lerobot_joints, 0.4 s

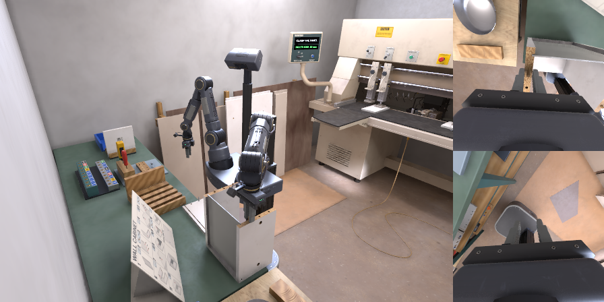R joints 64 0 -1 137 -19 26 -3, 153 -419 81, 0 0 -100, -71 -71 0, 34. L joints 23 22 -22 60 -6 86 -42, 404 568 302, 0 0 -100, 2 -100 0, 16. Torso joints 577. Base. Camera 919 1178 946, -51 -74 -43, -82 57 -1
{"right_j1.pos": 63.9, "right_j2.pos": 0.2, "right_j3.pos": -0.8, "right_j4.pos": 136.9, "right_j5.pos": -19.3, "right_j6.pos": 26.2, "right_j7.pos": -3.5, "right_grip.pos": 31, "left_j1.pos": 22.7, "left_j2.pos": 21.7, "left_j3.pos": -22.5, "left_j4.pos": 59.8, "left_j5.pos": -6.4, "left_j6.pos": 86.1, "left_j7.pos": -42.2, "left_grip.pos": 15, "t1.pos": 576.5, "forward.pos": 0.0, "left.pos": 0.0, "turn_left.pos": 0.0}

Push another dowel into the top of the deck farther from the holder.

{"right_j1.pos": 63.9, "right_j2.pos": 0.2, "right_j3.pos": -0.8, "right_j4.pos": 136.9, "right_j5.pos": -19.2, "right_j6.pos": 26.2, "right_j7.pos": -3.5, "right_grip.pos": 31, "left_j1.pos": 22.7, "left_j2.pos": 21.5, "left_j3.pos": -22.5, "left_j4.pos": 58.4, "left_j5.pos": -6.5, "left_j6.pos": 87.6, "left_j7.pos": -42.3, "left_grip.pos": 15, "t1.pos": 576.6, "forward.pos": 0.0, "left.pos": -0.1, "turn_left.pos": 0.0}
